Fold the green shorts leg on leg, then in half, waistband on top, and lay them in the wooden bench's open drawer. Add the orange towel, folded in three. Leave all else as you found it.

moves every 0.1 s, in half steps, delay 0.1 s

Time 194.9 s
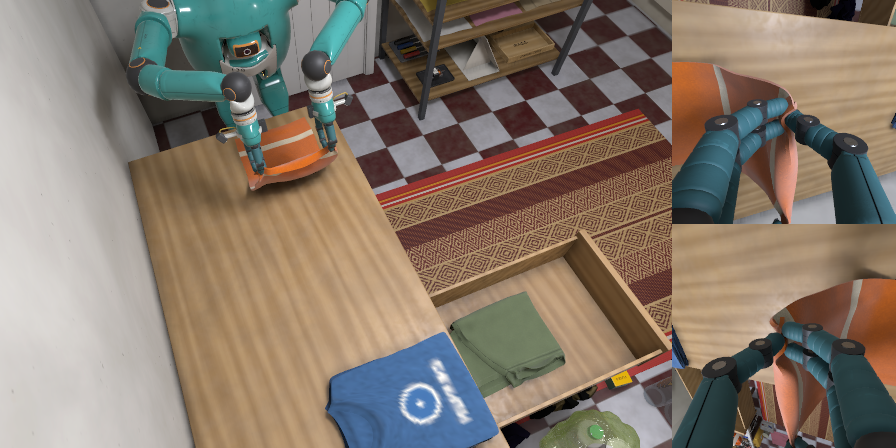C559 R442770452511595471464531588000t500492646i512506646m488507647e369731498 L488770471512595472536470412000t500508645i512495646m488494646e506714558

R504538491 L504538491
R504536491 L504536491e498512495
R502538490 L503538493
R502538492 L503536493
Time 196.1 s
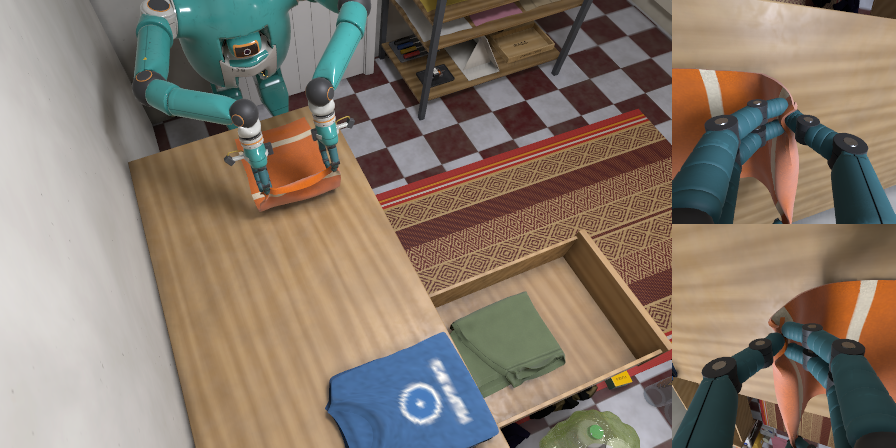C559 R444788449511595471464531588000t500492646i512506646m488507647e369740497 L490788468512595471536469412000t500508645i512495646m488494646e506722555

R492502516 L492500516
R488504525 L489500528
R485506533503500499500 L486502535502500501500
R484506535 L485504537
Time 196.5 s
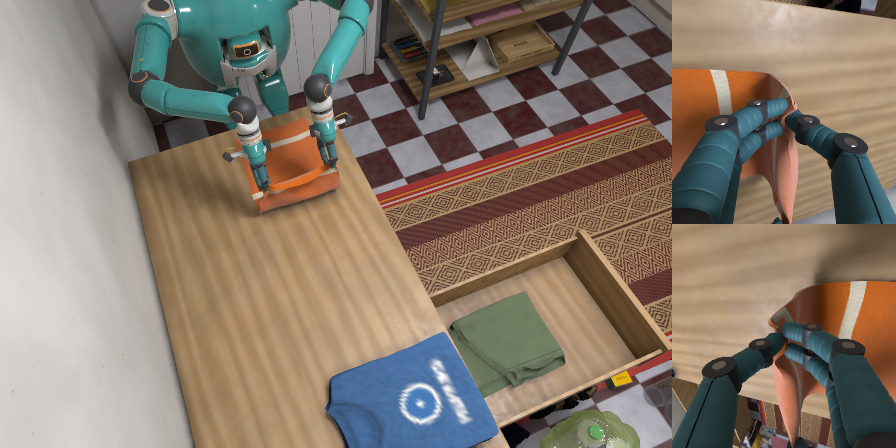C559 R442788453511595471464531588000t500492646i512506646m488507647e366740496 L488788472512595471536469412000t500508645i512495646m488494646e508720557

R484510535 L486508535
R486514535 L487512534
R487516534 L487514534
R488520532 L488518532
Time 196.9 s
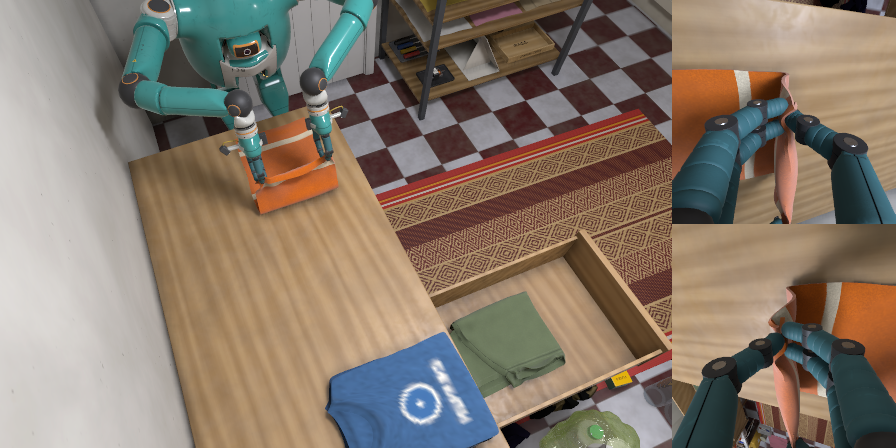C559 R438791461512595471465531588000t500492646i512506646m488507647e360741496 L485790480512595471536469412000t500508645i512495646m488494646e512718561

R488524530 L486522531
R489526528 L487526529
R489524528 L489526528
R488528525e484504501 L490528526e502498505
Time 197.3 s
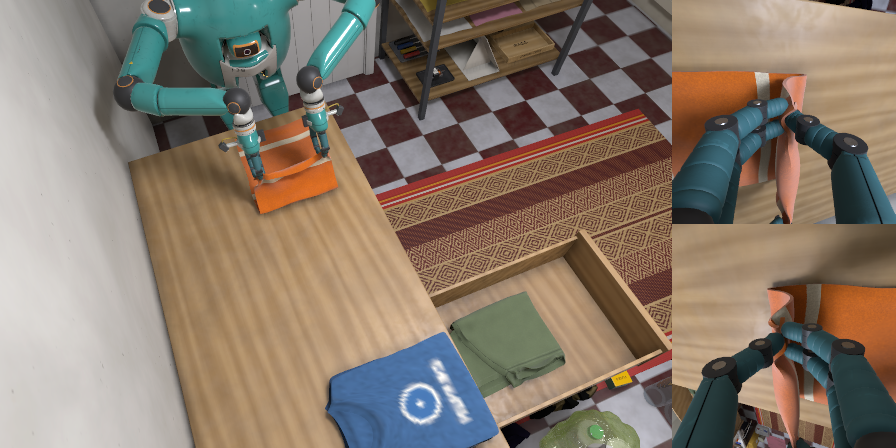C559 R436796468512595471465531588000t500492646i512506646m488507647e355743495 L482795487512595471536469412000t500508645i512495646m488494646e514717563

R489530524 L488528525
R491530524 L489530524
R492532523 L491534524
R491532520 L493532521
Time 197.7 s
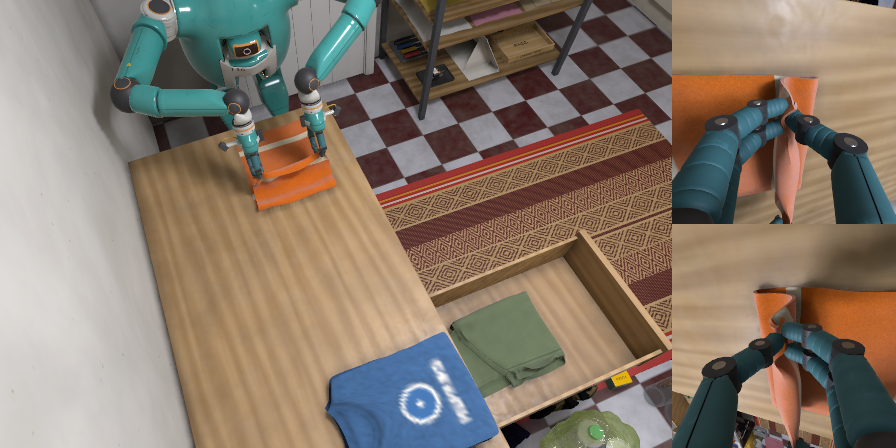C559 R433802473512595472465531588000t500492646i512506646m488507647e352745496 L480802492512595471536469412000t500508645i512495646m488494646e515718563

R492534518 L492532518
R492536516 L492536518
R495536515 L492536516
R495538515 L496538514
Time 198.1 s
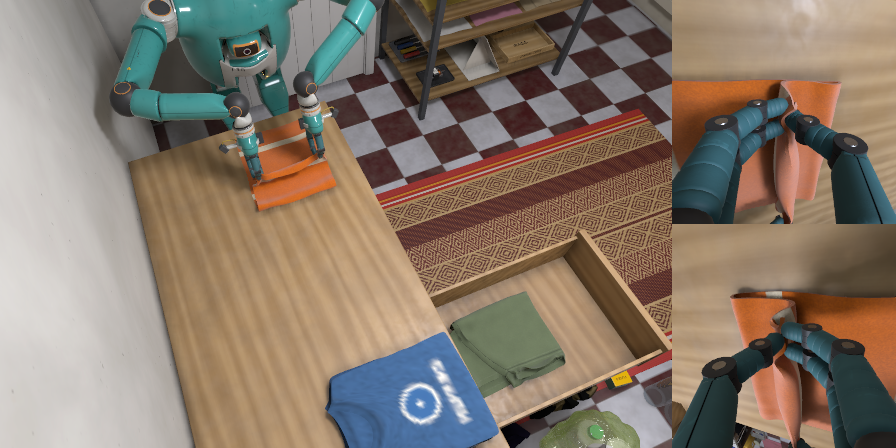C559 R432810477512595472465531588000t500492646i512506646m488507647e350749496 L478809496512595472536469412000t500508645i512495646m488494646e516720563

R495536511 L494536513
R497530507 L496530509
R497522505 L498520504
R499512502 L499510502
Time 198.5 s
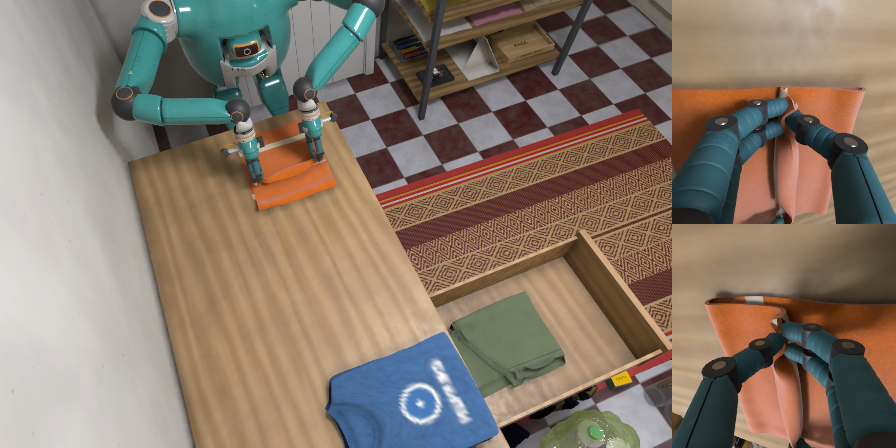C559 R431817479512595472465531588000t500492646i512506646m488507647e350753496 L477817499512595472536469412000t500508645i512495646m488494646e516724561

R500504500 L502504501
hold
hold
R501492498 L502494496e497490501
R501482494498500499500 L503484495
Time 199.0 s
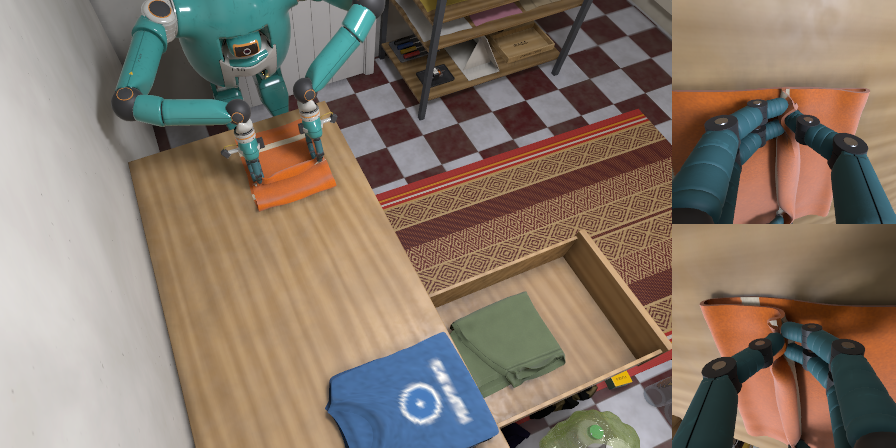C559 R431818480512595472465531588000t500492646i512506646m488507647e350753496 L477817499511595472536469412000t500508645i512495646m488494646e516725561

R502470490 L504474491498500499500
R504464486498498499500 L507464485496500498500
R504462482496498500500 L510462483496500498500
R505464480 L510466483
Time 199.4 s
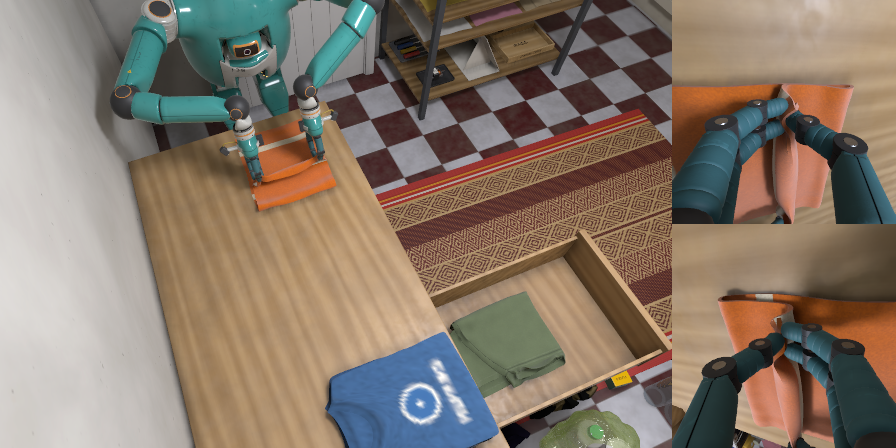C559 R431812478513595471464532588000t500492646i512506646m488507647e349751496 L478812497512595470536468412000t500508645i512495646m488494646e516721562

R506466478498500499500 L509468480498500499500
R506468477498500499500 L511468476496500498500
R507470475496500498500e509478500 L512470475496500498500
R508470473 L513472473
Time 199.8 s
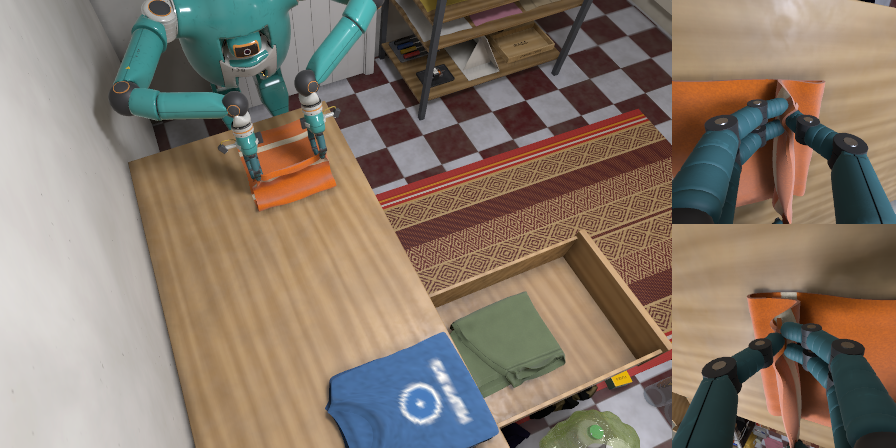C559 R432805473513594469464534587000t500492646i512505646m488507647e350747496 L480804492513594468535466413000t500508645i512496646m488494646e516719563

R507474470498502499500 L513474473498500499500
R510476469498502499500 L512476470496500498500
R511480467496500498500 L512480468
R510482465 L515484467498500499500
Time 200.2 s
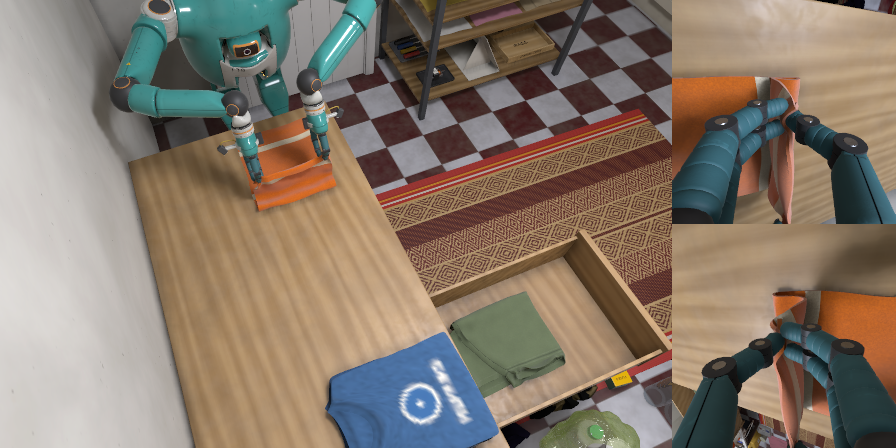C559 R435799466513593467465536587000t500492646i512505646m488507647e353744496 L483798486513593467535464414000t500508645i512496646m488494646e515718563

R510486463496500498500 L516488465496500498500
R513490462 L517490464e489502491
R511494461496500500500 L517494464496500498500e486504487
R511494461 L518494462
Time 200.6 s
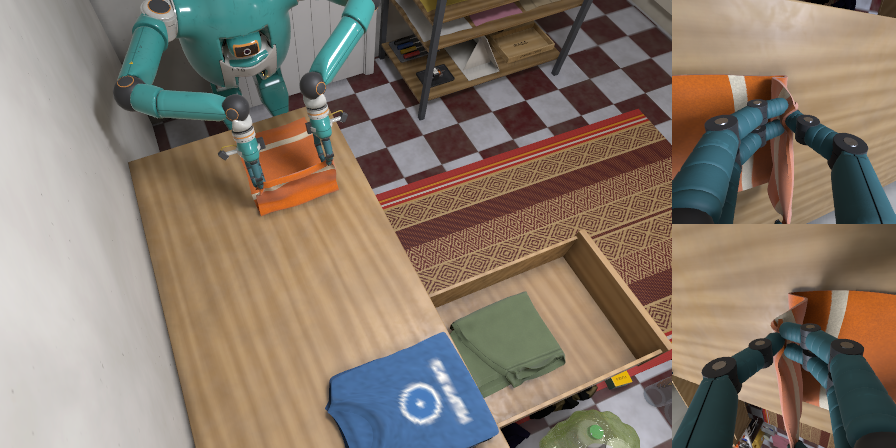C559 R437796458515593465465538586000t500492646i512504645m488507647e356743496 L486795478514593465535462414000t500508645i512496646m488494646e513719561

R511498461 L518498464496498498500
R511494461496500498500 L518494464
R509498471 L515498472498500499500
R506498478 L512500479498500499500
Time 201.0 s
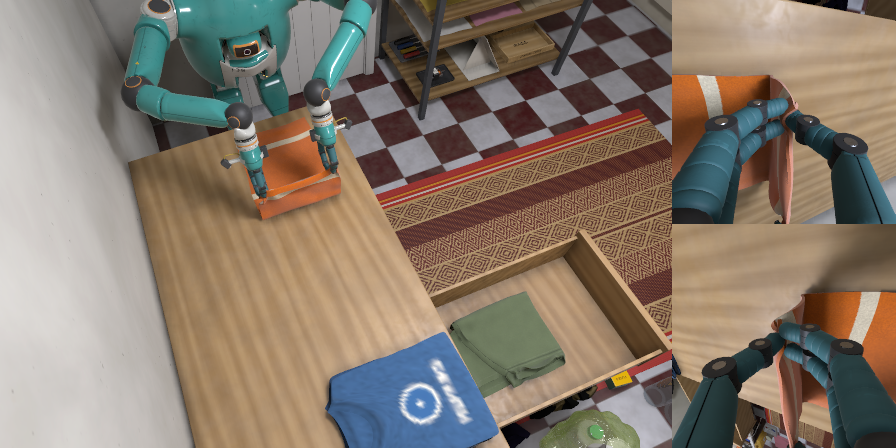C559 R440795450515592464465539585000t500492646i512504645m488507647e361743495 L490794470515592463535460415000t500508645i512496646m488494646e510722558

R501500487498502499500
R498500495
L502500501
hold
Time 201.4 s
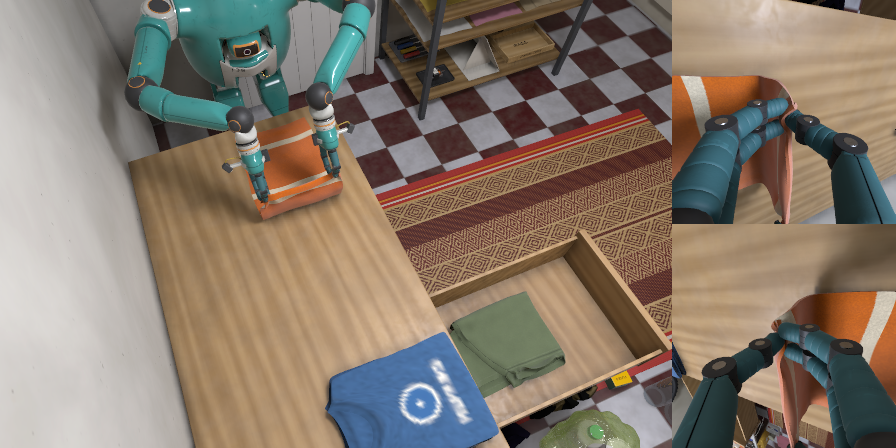C559 R441794447515591463465540585000t500492646i512503645m488507647e363744496 L491794467515591462535460415000t500508645i512496646m488494646e509723556

hold
hold
R493502506 L500502509
R489504515502500501500 L496504518503500499500
R486510522504502502500 L495508526504500500500
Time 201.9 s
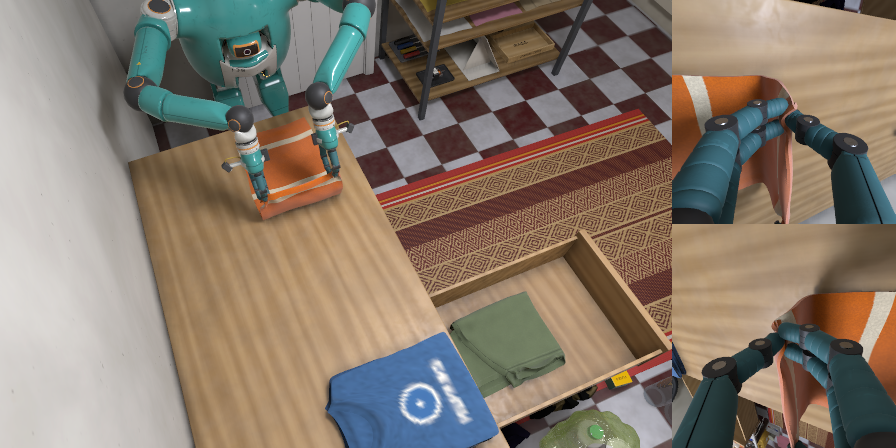C559 R441795448515591463465540585000t500492646i512503645m488507647e362744496 L490794468515592463535460415000t500508645i512496646m488494646e509723557

R485514528504502502500 L492512532
R484518530505502504500 L491516533504500502500
R482520529505502504500 L491518533506500501500
R483524527505500503500 L492522532508498502500
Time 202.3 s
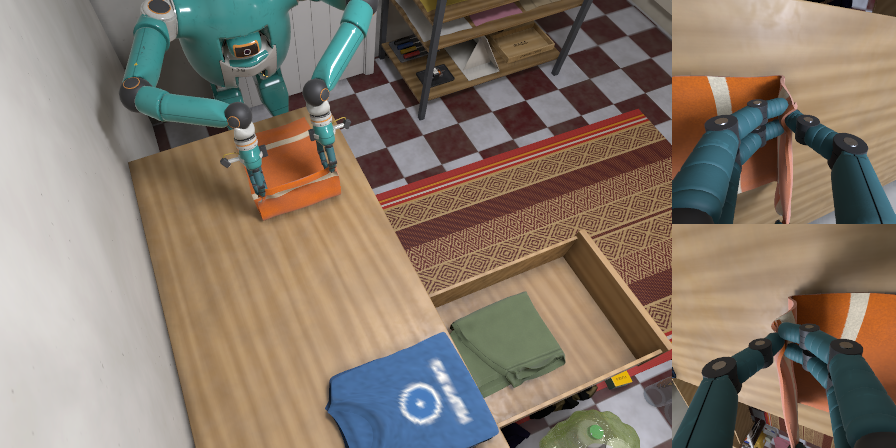C559 R438797454514593465465537586000t500492646i512503645m488507647e359744495 L488797474514593465534462414000t500508645i512496646m488494646e512722559

R484526526507500503500 L493526530507498503500
R487528525507502503500 L494530528507500503500
R487530523507502503500 L495530526506500501500
R486534520507500503500 L495532524508500502500
